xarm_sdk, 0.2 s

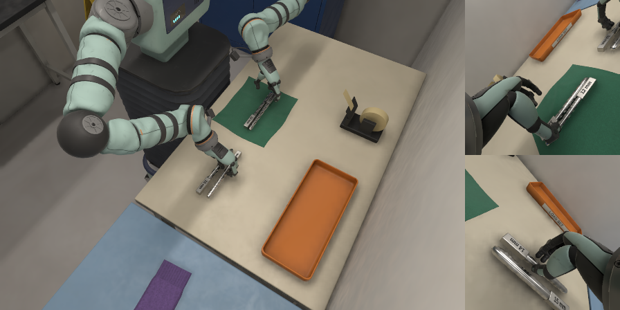R 384 -258 25, -1 0 -100, 100 -4 -1, 13, tips 11 27 104, 18 52 105, 3 53 105. L 363 20 72, -3 -8 -100, -97 23 1, 43, tips 13 -1 100, 13 -77 100, 5 -37 62. Base. Camera 659 -655 883, -28 44 -85, 85 53 -1
right.set_servo_cartesian([383.7, -257.7, 24.7, -179.5, -0.2, 87.6])
right.set_gripper_position(137)
right.move_thumb(11.4, 27.1, 104.3)
right.move_index(18.1, 52.2, 105.0)
right.move_middle(3.2, 53.2, 105.2)
left.set_servo_cartesian([363.3, 20.2, 72.3, 179.6, -5.0, -103.3])
left.set_gripper_position(454)
left.move_thumb(13.1, -1.2, 99.7)
left.move_index(12.9, -77.1, 100.4)
left.move_middle(5.1, -36.5, 61.9)
base.move(0.0, 0.0, 0.0)

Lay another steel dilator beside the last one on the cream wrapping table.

right.set_servo_cartesian([382.1, -267.0, 50.0, -179.6, -0.9, 88.6])
right.set_gripper_position(207)
right.move_thumb(12.4, 22.1, 104.3)
right.move_index(18.1, 55.3, 105.0)
right.move_middle(3.2, 54.8, 105.3)
left.set_servo_cartesian([364.5, -29.9, 70.8, 179.7, -5.1, -103.3])
left.move_thumb(13.1, -1.0, 100.0)
left.move_index(13.0, -77.7, 100.4)
left.move_middle(5.1, -36.6, 62.0)
base.move(0.0, -0.1, 0.0)
